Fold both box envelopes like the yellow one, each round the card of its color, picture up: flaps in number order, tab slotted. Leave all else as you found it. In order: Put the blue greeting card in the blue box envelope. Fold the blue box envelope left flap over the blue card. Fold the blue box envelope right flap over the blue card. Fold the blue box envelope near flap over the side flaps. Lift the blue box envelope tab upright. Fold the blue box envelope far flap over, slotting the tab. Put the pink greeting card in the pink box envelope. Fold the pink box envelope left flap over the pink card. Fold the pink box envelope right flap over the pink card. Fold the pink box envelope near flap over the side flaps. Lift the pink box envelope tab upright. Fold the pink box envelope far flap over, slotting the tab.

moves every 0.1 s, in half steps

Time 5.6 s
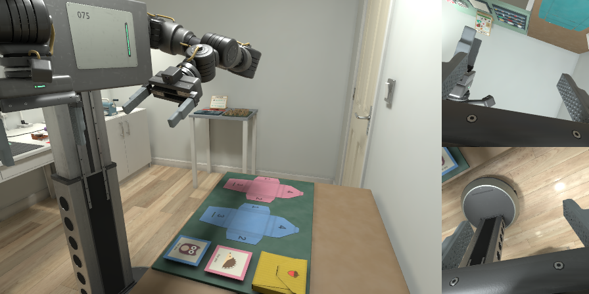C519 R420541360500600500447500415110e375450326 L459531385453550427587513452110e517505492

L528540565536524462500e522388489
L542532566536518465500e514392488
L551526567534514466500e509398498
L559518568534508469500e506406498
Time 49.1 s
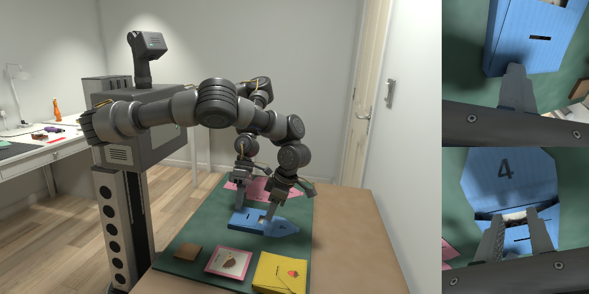C519 R536620431475597509467500406022e495529413 L511624446484588455471452417000e539536531

R592480467489500468472
R591490468489500468500e503508503
R573498473490500472500
R553502479492500478500
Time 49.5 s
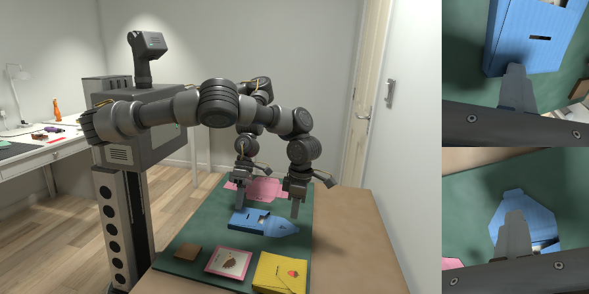C519 R553618425497600501467500406000e495529415 L511624446484588454471452417000e539536531

R528500490
R510500497
hold
hold
hold
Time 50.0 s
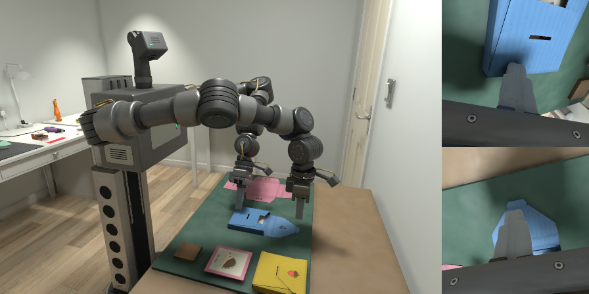C519 R555618424500600500467500406000e495529415 L511624446484588454471452417000e539536531

hold
R500504497
hold
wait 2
R516514494
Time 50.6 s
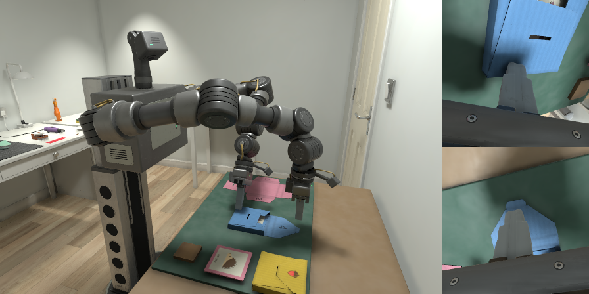C519 R555618424500600500467500406000e495529415 L511624446484588454471452418000e539536531

R529528488e517544530
R526540491e516550526
R516540494e512542514
R507534496
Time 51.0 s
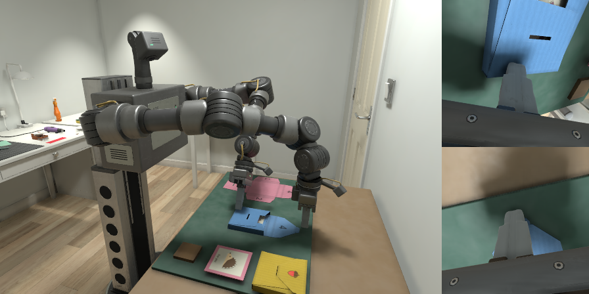C519 R560625422500600500467500406000e499539420 L511624446484587454471452418000e539536531

R502528499
R497520500
R496512501
R493506501
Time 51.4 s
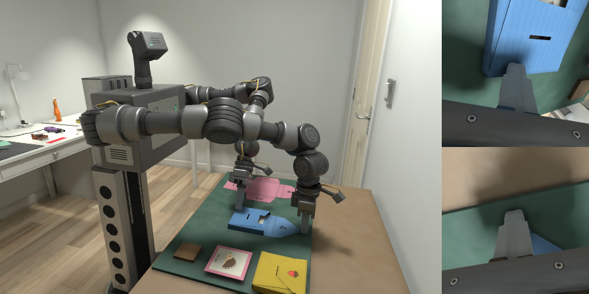C519 R559629422500600500467500406000e499541420 L511624446484587454471452418000e539536531

R490504503
R491498502
R496496501499500498500
R502494499495500488500
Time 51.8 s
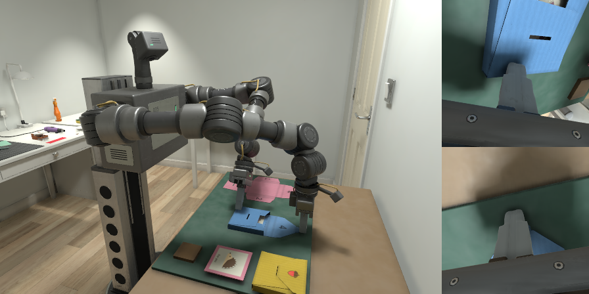C519 R558629422501600499467500406000e498540417 L511624446484587454471452418000e539536531

R507496496492498478500
R507500496491500471500
R503504500491500471500
R497502503495500481500
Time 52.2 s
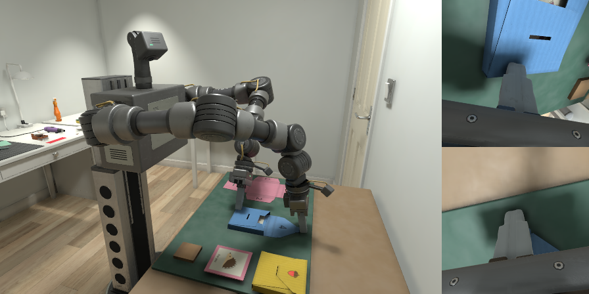C519 R559629422521598492467500406000e493536405 L511624446484588454471452418000e539536531

R493500504
R494500502
hold
R496500501
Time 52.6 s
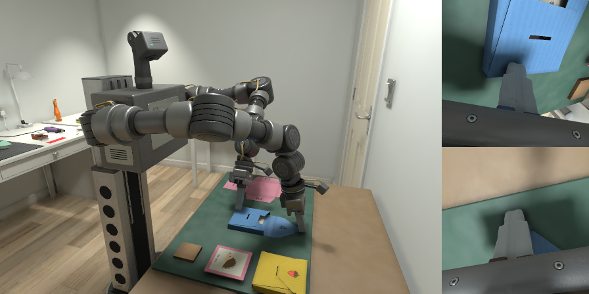C519 R558628422524597491467500406000e492536403 L511624446484587454471452418000e539536531

R494498502
R493496504
R491496502
R491498502
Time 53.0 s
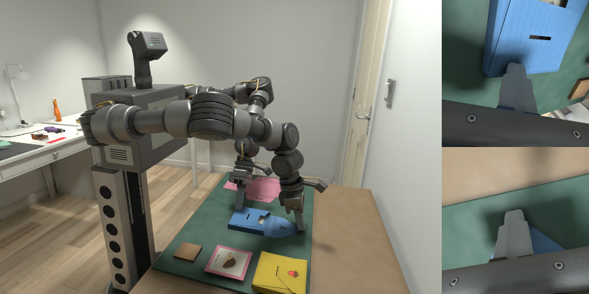C519 R557627423524597491467500406000e491534403 L511624446484587454471452418000e539536531

R491498502
R490500503
R490500503
R490502503
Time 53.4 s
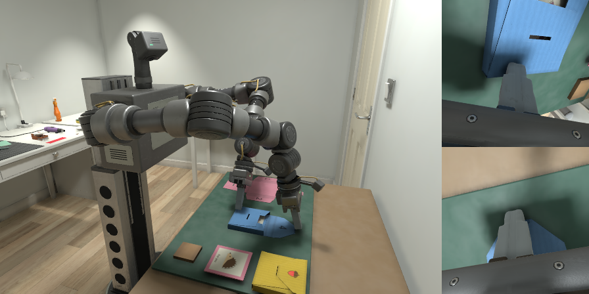C519 R555626424524597492467500406000e491534401 L511624446484587454471452418000e539536531

R490506503
R491508502
R496510501
R498508501
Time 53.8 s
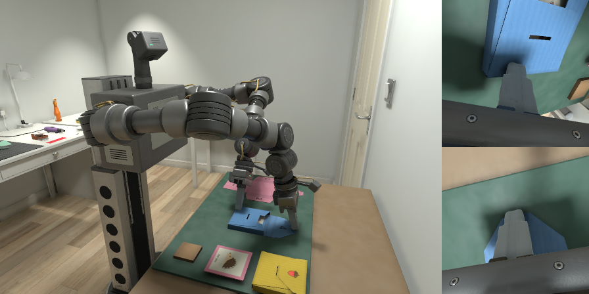C519 R553627424523597492467500406000e490534400 L511624446484587454471452418000e539536531

hold
R502498499
R502490499501500502500
R503484497503500510500
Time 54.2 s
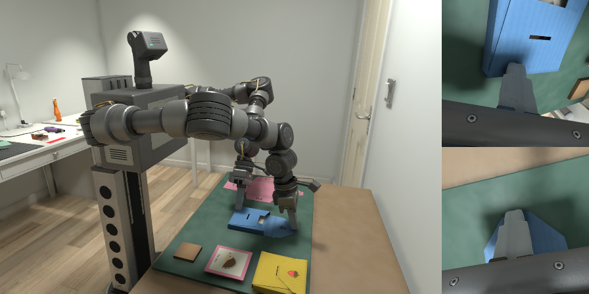C519 R553627425523597492467500406000e490534400 L511624446484587454471452418000e539536531

R505482496505500519500
R504490499504500515500
hold
hold
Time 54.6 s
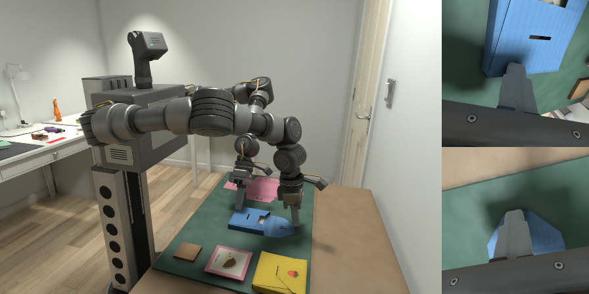C519 R554624424514599495467500406000e492533404 L511624446484587454471451418000e539536531

hold
hold
hold
hold
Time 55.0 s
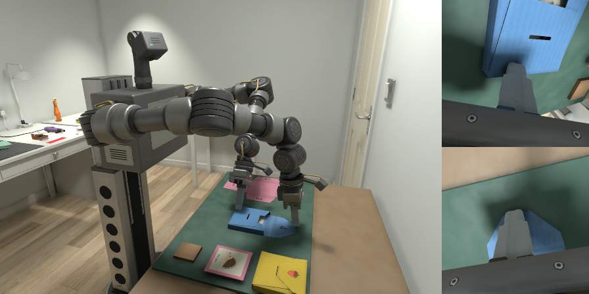C519 R553624424514599495467500406000e492533404 L511624446484587454471451418000e539536531

R516504492506500513500
R529508488509500524500
R525514492507500520500
R512522498505500512500
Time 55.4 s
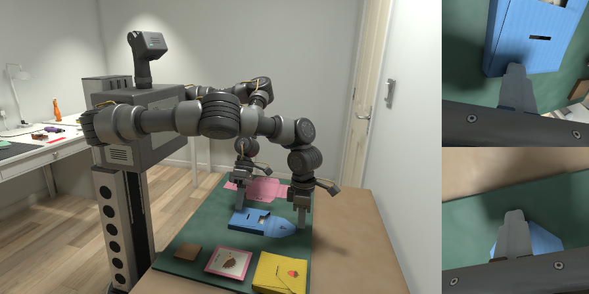C519 R558626423502600499467500406000e497537415 L511624446484587454471451418000e539536531

R502520499501500504500
R494516499
R496510501
R496506501
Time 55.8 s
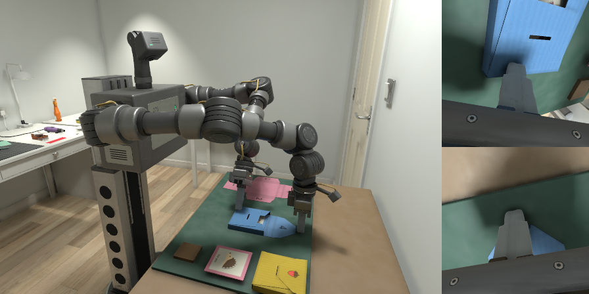C519 R557629423500600500467500406000e498540417 L511624446484587454471451418000e539536531

R494504502
R491502502
R493498501
R497494500
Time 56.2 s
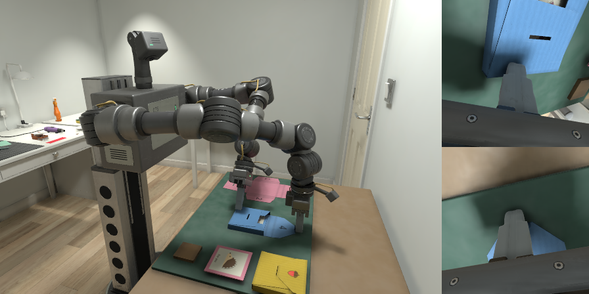C519 R556629424501600500467500406000e497539414 L511624446484587454471451418000e539536531

R502496499
R506500498
R506506498
R502510499
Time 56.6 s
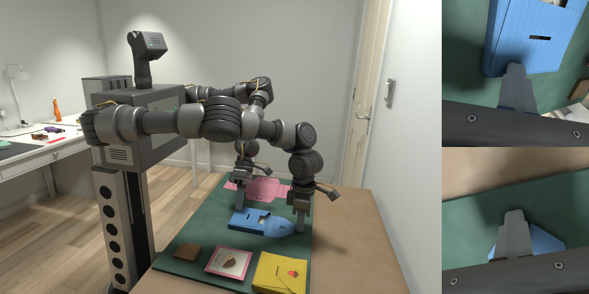C519 R556629423500600500467500406000e497540416 L511624446484587454471451418000e539536531

R496508501
R493502501
hold
R496500501
